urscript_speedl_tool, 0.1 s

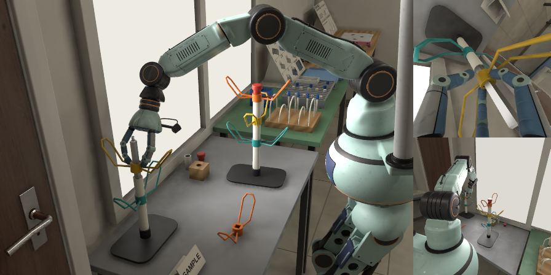R -218 564 1054, -21 85 -48, -31 -52 -79, 35, tips 0 -25 147, 22 12 147, -22 13 147. Base. Camera 830, -2 43 90, 100 4 0

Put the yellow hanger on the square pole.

speedl(in_tool([-0.002, -0.029, 0.051, 0.00, 0.00, 0.00]), a=5)
rq_move(219)
set_thumb([0.000, 0.000, 0.000])
set_index([-0.005, 0.005, -0.011])
set_middle([0.000, 0.000, 0.000])
set_base([0.000, 0.000, 0.00])
